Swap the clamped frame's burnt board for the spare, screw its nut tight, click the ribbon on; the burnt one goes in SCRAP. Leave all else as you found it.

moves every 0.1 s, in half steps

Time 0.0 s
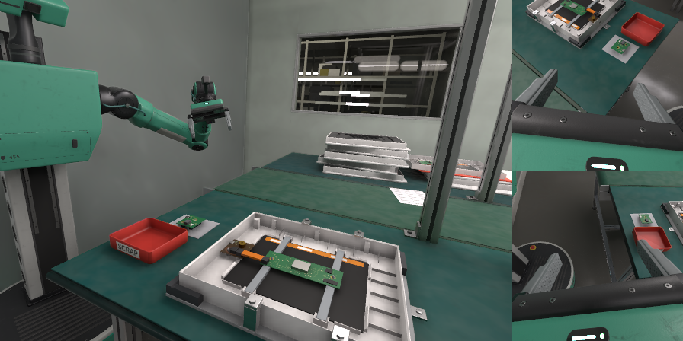C515 R371523366553551568585475453110e258534317 L464526459524560424403523488110e429549573

R498498501 L498498501
B502498503
B508491512
B516482525
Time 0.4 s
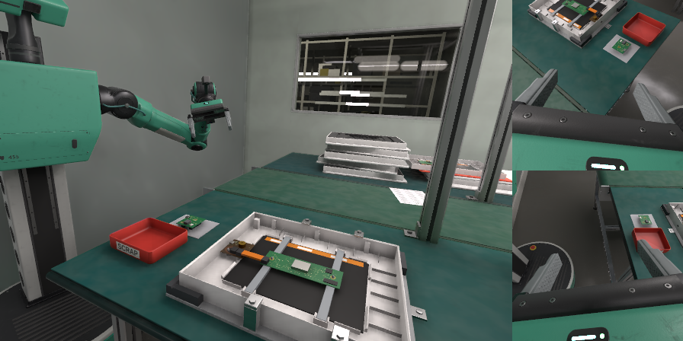C515 R373523365551551569586475455110e260534314 L464526460526560424404523485110e428548572

B525473537
B532466547
B538460556
B543456564
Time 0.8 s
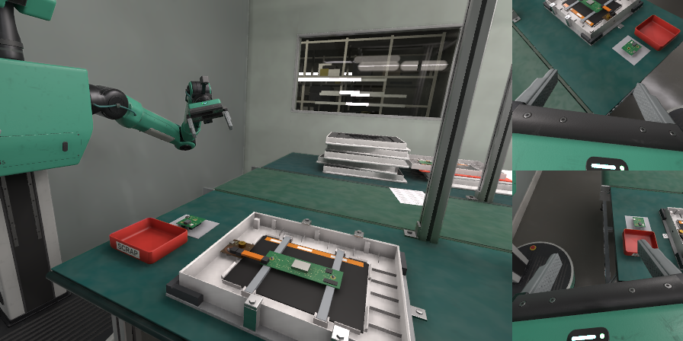C515 R386523355542551575591475466110e282534290 L465526460535560428406523474110e414548568

B546454567
B547452569
B546452568
B544454566
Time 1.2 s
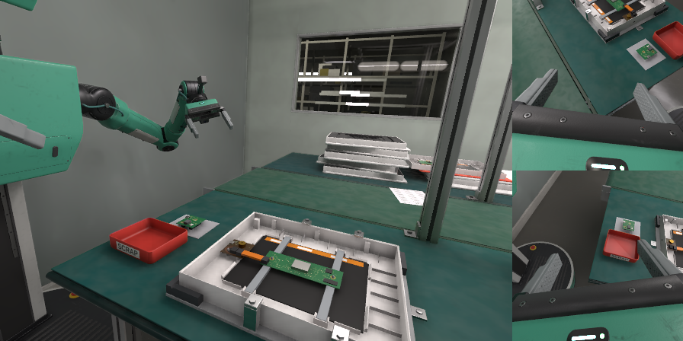C515 R413523342524551583596475487110e320534259 L466526462550560438414523454110e395548557

B541458560
B535464552
B529470543
B521478532
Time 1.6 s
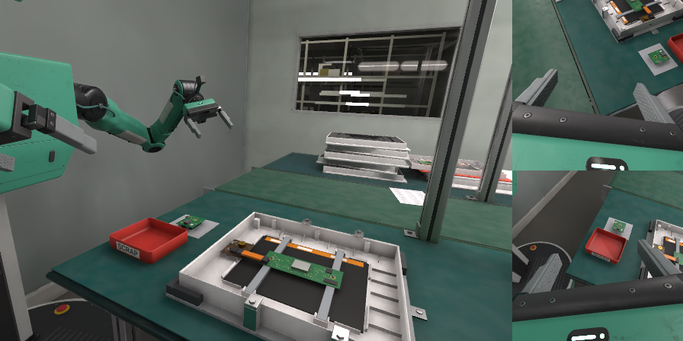C515 R432523337512551585597475501110e354534240 L467526464558560445422523442110e382549547

B513486520
hold
hold
hold
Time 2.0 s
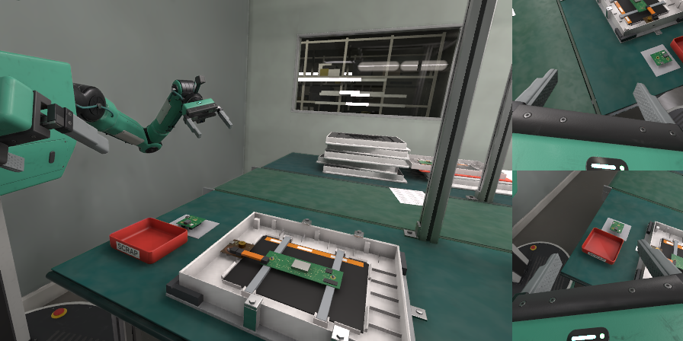C515 R434523337510551586597475503110e362534237 L467526465560560447423523440110e379549544

hold
hold
hold
hold
hold
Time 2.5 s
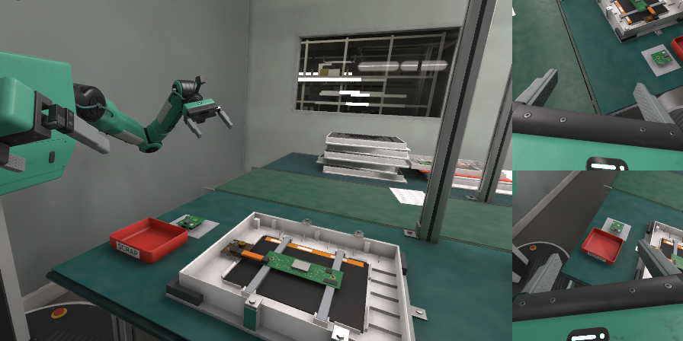C515 R434523337510551586597475503110e362534237 L467526465560560447423523440110e379548545

hold
R502500498500502498500
R508502498498502494500
R514502498496504492500
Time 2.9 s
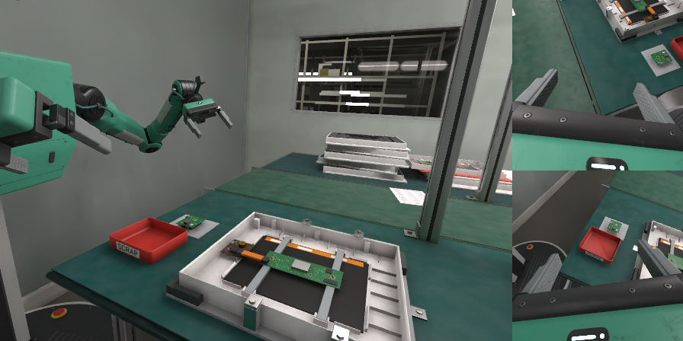C515 R436523337513551585596472502110e362534237 L467526465560560447423523440110e379548544

R520502499496506488500
R526504497494508484500
R530504493493510480500
R536504491493510478500
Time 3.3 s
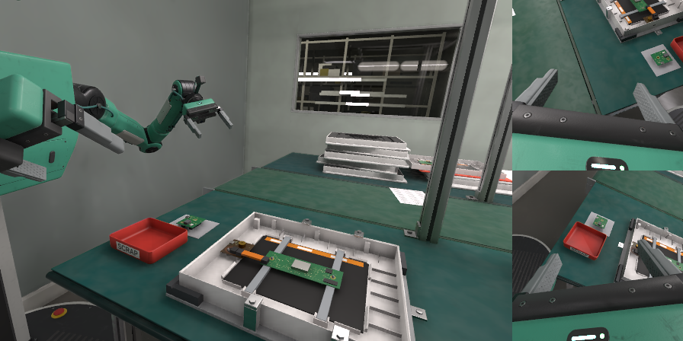C515 R441524336522552582593463499110e363534237 L467526465560560447423523440110e379548544

R542502491491512474500e502494498
R548500489489512470500e504492498
R550496486487512466500e504494500
R553492484487514464500e506498502
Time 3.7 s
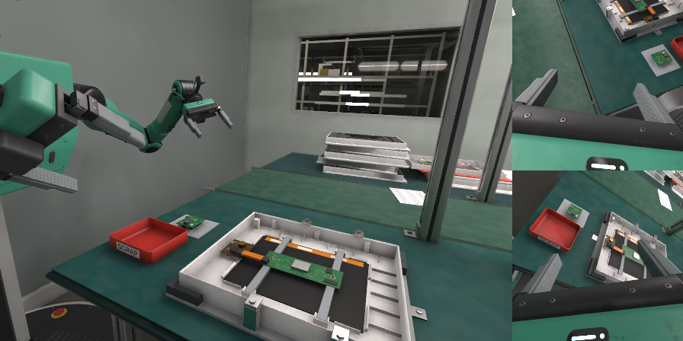C515 R453524333543552574581441495110e364533237 L467526465560560447423523440110e379548545

R555486484485514460500e506494500
R555480482483512455500e506494500
R555472482481512451500e502498498
R551466482480510447500e504496500
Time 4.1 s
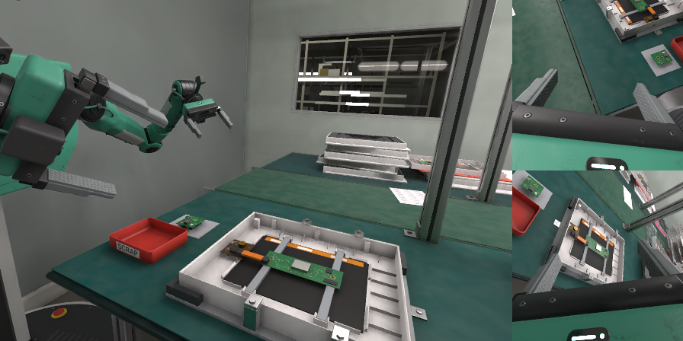C515 R465520329565543563557418498110e364532237 L467526465560560447423523440110e379548545

R547458483478508443500e504496500
R542452485476508441500e504496500
R536444489474506439500e506496500
R528440493472504437500e504498500
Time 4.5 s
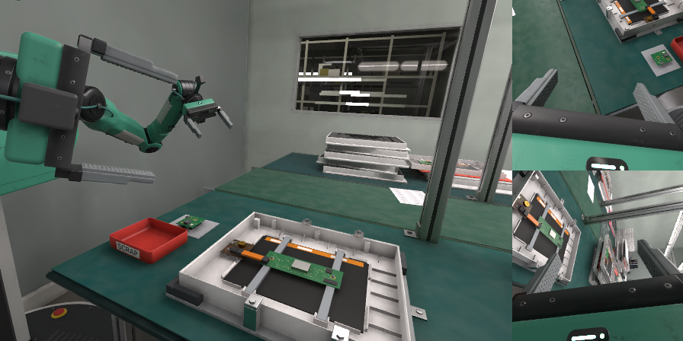C515 R474510326581522554517402514110e365531237 L467526465560560447423523440110e379548545

R518436499470502435500e504496500
R508432508466498435500e508492500
R498432516464496433500e508492500
R485436524462494431500e504496500
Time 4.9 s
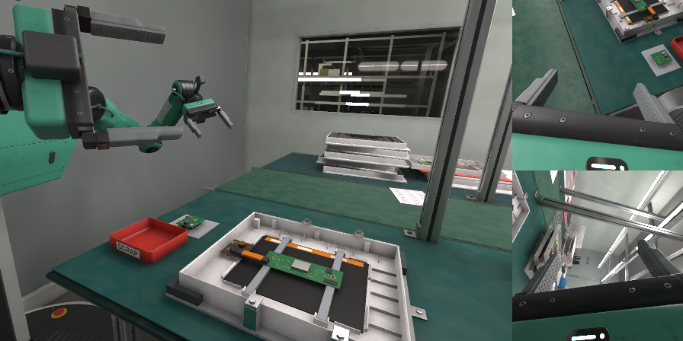C515 R475496329584495553471412538110e366529237 L467526465560560447423523440110e379549545

R473442533458492431500e504496500
R463448541456490431500e506496500
R455460549452488431500e506498500
R448474554450486430500e508494500
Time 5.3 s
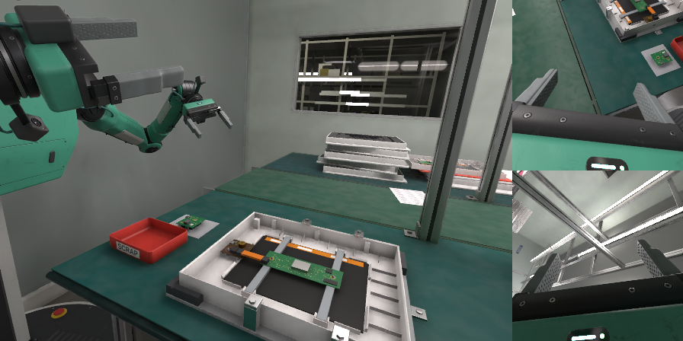C515 R467487338571475565432455557110e367528237 L467526465560560447423523440110e379548544

R442488558448486430500
R438506558446484434500
R436522558442482436500e504488498
R436538556440482436500e504488498
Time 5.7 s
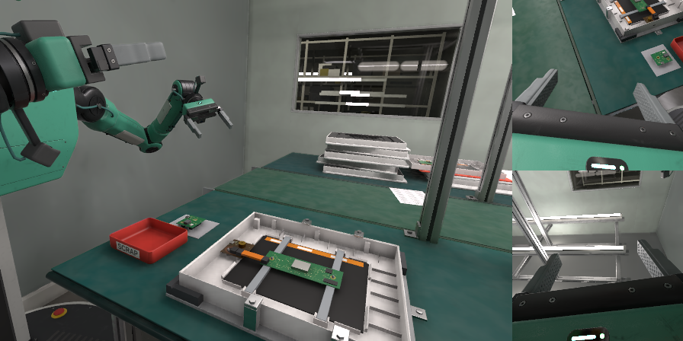C515 R455489350550476583417516554110e368526237 L467526465560560447423523440110e379548545

R442556550438482438500e506494500
R449568542438482442500e506494500
R457580533436484444500e506494500
R465588521434484446500e506492500
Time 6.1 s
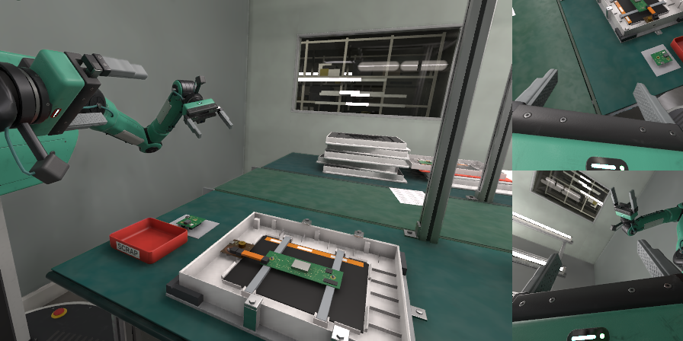C515 R445504359533501594431568524110e369525237 L467526465560560447423523440110e379548544

R476594507433486450500e506494502
R484596496433486452500e506490500
R494596486435488454500e506492500
R503592474435490456500e504494500
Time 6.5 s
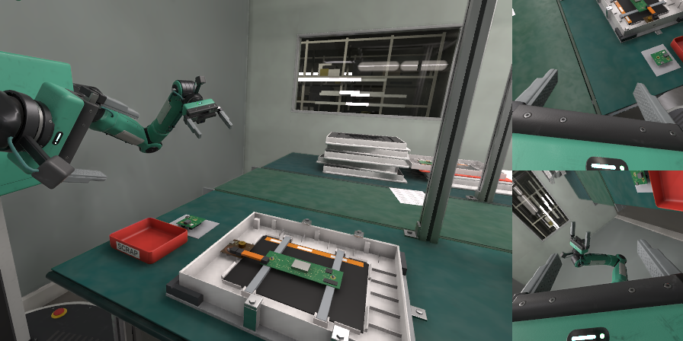C515 R443525358530535589458589480110e370523237 L467526465560560447423523440110e379549545

R511586462435492460500e506494502
R519578453435494462500
R526566447439496464500
R530556441441498466500
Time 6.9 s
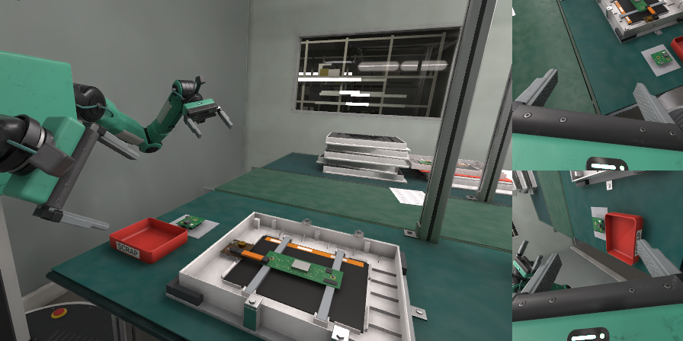C515 R447539349538559571480580444110e371522237 L467526465560560447423523440110e379548544

R532546439443500468500
R534536435445502470500
R534524437451502474500
R532516437453504475500
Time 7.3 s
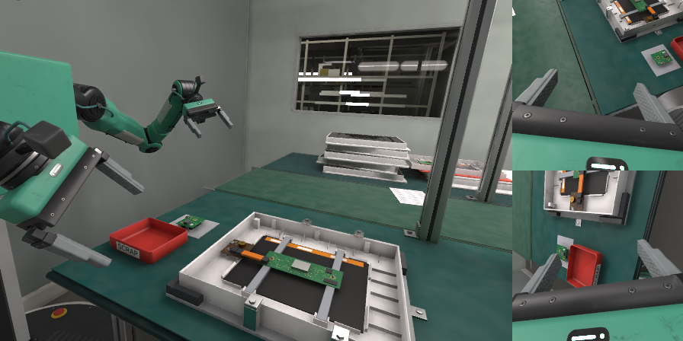C515 R455548334554573541496551414110e371520237 L467526465560560447423523440110e379548544

R530508439457504477500
R528502441459506479500
R526496447463506481500
R521492453469506481500
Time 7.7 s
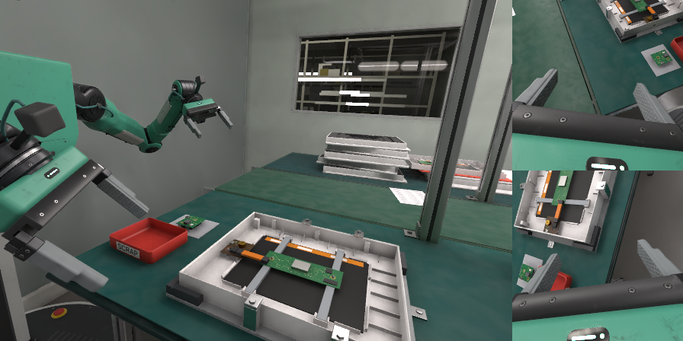C515 R461548322566573517498525403110e372519237 L467526465560560447423523440110e379548544

R519490457472506483500
R515488460474506485500
R513488466476506487500
R509488472482506489500
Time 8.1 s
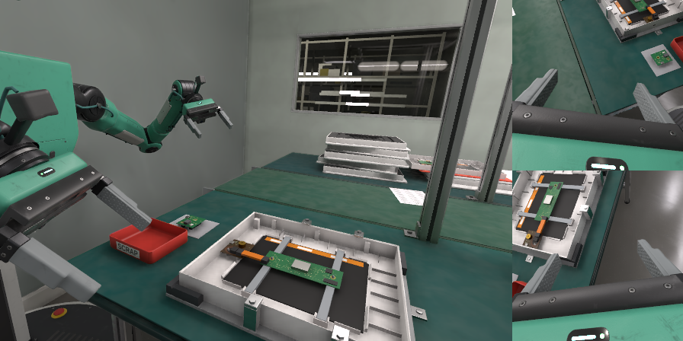C515 R464546314574567502496507400110e372519237 L467526465560560447423523440110e379548544

R507488478486504492500
R505490482488504494500
R502494488492502496500
R500496494
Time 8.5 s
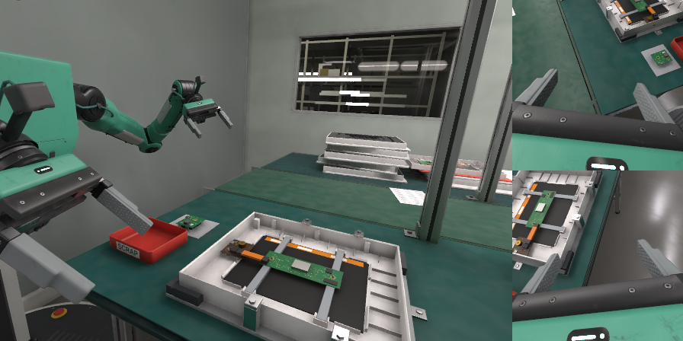C515 R465545311576564496494500400110e372519237 L467526465560560447423523440110e379548544

hold
hold
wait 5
L505506476498498500460
L514512450496494500460
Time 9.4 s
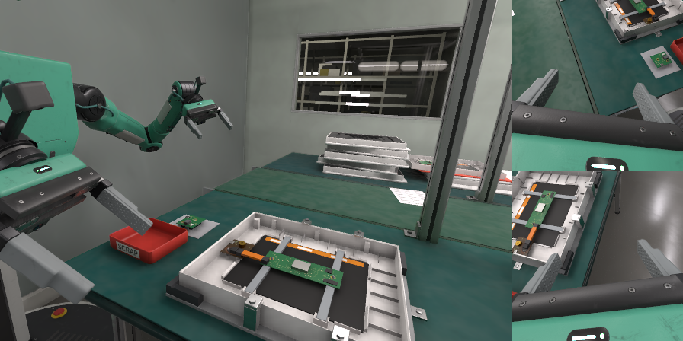C515 R465545311576564496494500400110e372519237 L468527461560560447424522439097e380547545

L518516433496492500460
L518516427494492500460
L516518428494492498464e548430511
L516518436494492498500e560486486
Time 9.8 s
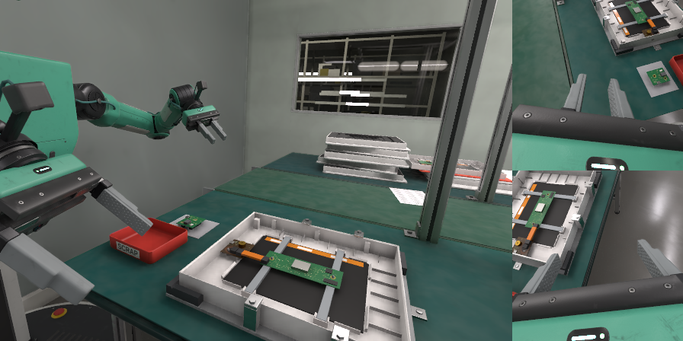C515 R465545311576564496494500400110e372519237 L472531448563558448427520434032e388533548

L516516440494492500500e571550462
L516514438494494500500
R498498500 L518518427494492500500
L523524411492490500500
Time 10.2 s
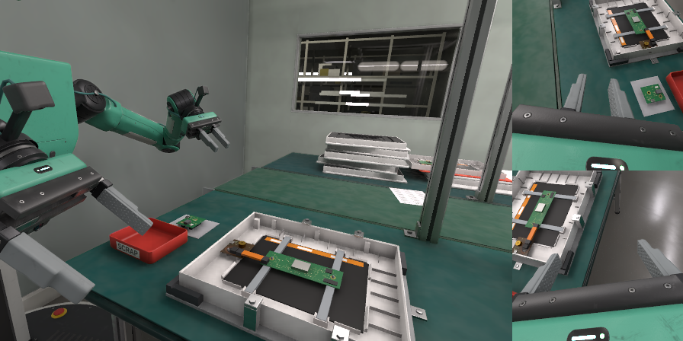C515 R465545311576564496494500400110e372519237 L476534436566555450432518429032e404546538

L525528397492488500500
L527528393492488500500e586580385
L527526393492488498500e573560390
L527528395490488498500e559554390
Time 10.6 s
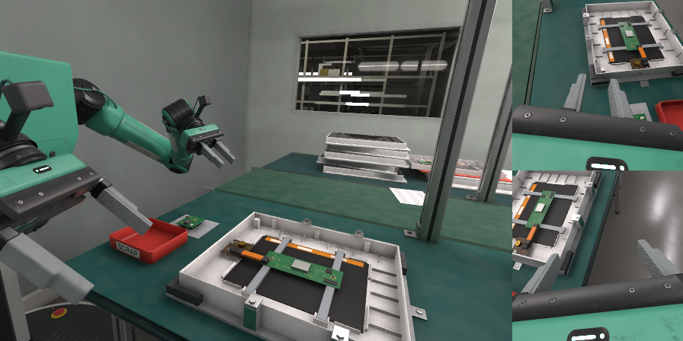C515 R465545311576564496494500400110e372519236 L483541411572551453439513422032e422563514

L525526399490488498500
L525528397490488500500
L523524411492490500500
L518520429494492500500e526510435
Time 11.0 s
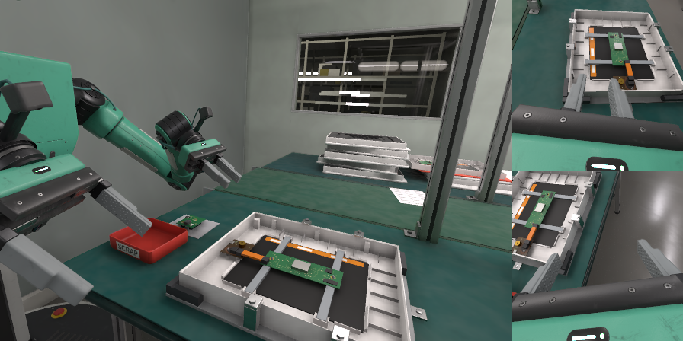C515 R465545311576564496494500400110e372519236 L489547390575548455446508416032e430573491

L514512442496492498500e554446490
L514510446494494498500e585378525
L516512450494494500500e595340527
L515516452494494502500e588330505
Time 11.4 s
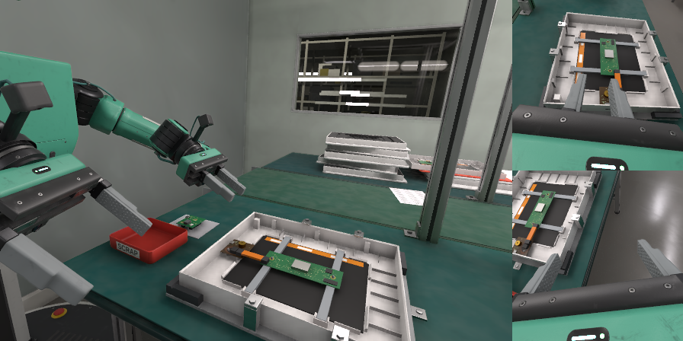C515 R465545311576564496494500400110e372519236 L492549378578546458450505413032e445553491

L515516450496494502500e575342478
L518516449496492502500e561366454
L524524437496490504500e546416425
L526536429498490508500e533460413
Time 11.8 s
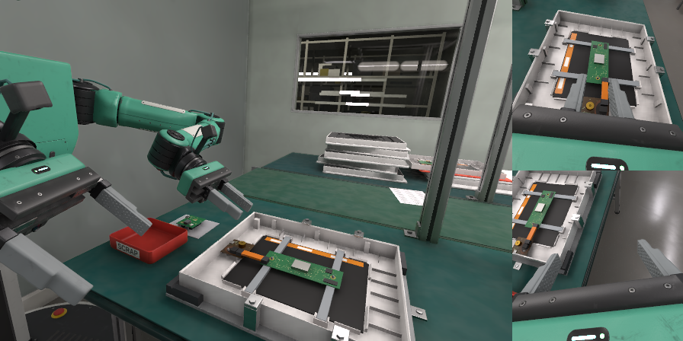C515 R465545311577564496494500400110e372519236 L497555365580546461456502410032e459526482

L524544445503494520500e520482431
L519546471511498528500
L512540490511500526500
L508528496509502520500
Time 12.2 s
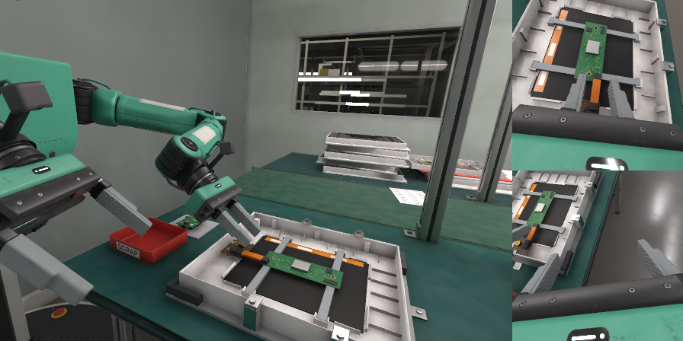C515 R465545311576564496494500400110e372519236 L501564359572561466457500410032e462524471

L504514498506500512500
L500502500502500504500
hold
hold
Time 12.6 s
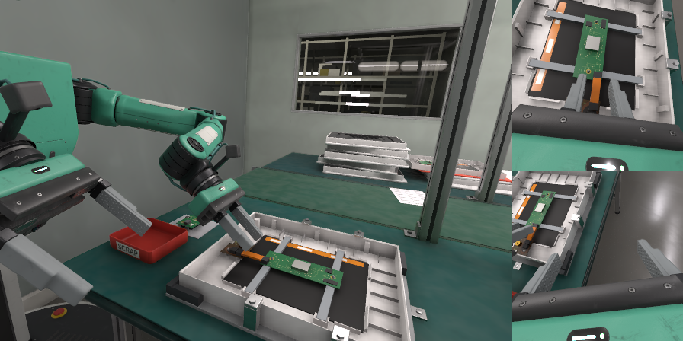C515 R465545311577564496494500400110e372519236 L501565359569564467457500410032e462523469

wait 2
L498498504
hold
L498496504
hold
